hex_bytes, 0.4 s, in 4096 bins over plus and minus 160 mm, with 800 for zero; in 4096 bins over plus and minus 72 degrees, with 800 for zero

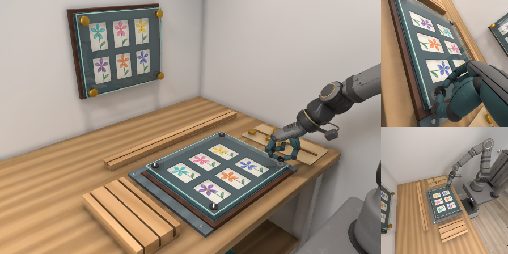R 255 464 727, 0 100 0, -98 0 22, 8, tips 15 24 91, 15 52 92, 5 37 55. Base. Camera 511, 1 45 89, 100 -2 0

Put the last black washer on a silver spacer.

80180486C800800800FFF800800800800800800800800800800800800
